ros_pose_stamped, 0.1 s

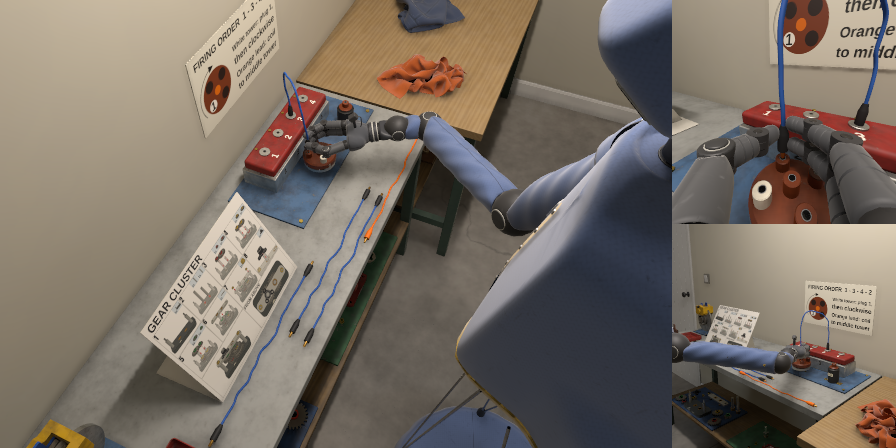R 950 -206 903, 66 73 -17, 74 -67 -3, 8, tips 0 -17 176, 15 11 178, -15 15 178. Base. Camera 2 592 2148, 43 -41 -80, -69 -72 -1
pose: {position: {x: 0.9500, y: -0.2062, z: 0.9035}, orientation: {x: -0.702, y: -0.300, z: -0.585, w: 0.272}}
gripper: {position: 0.0078}
thumb: {thumb_x: 0.0000, thumb_y: -0.0172, thumb_z: 0.1760}
index: {index_x: 0.0152, index_y: 0.0111, index_z: 0.1776}
middle: {middle_x: -0.0152, middle_y: 0.0151, middle_z: 0.1781}
base: {forward: 0.0000, left: 0.0000, turn_left: 0.000}

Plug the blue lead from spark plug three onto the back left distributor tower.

pose: {position: {x: 0.9500, y: -0.2066, z: 0.8978}, orientation: {x: -0.703, y: -0.301, z: -0.585, w: 0.272}}
gripper: {position: 0.0000}
thumb: {thumb_x: 0.0000, thumb_y: 0.0002, thumb_z: 0.1688}
index: {index_x: 0.0152, index_y: -0.0011, index_z: 0.1724}
middle: {middle_x: -0.0152, middle_y: 0.0010, middle_z: 0.1720}
base: {forward: -0.0001, left: 0.0000, turn_left: 0.000}
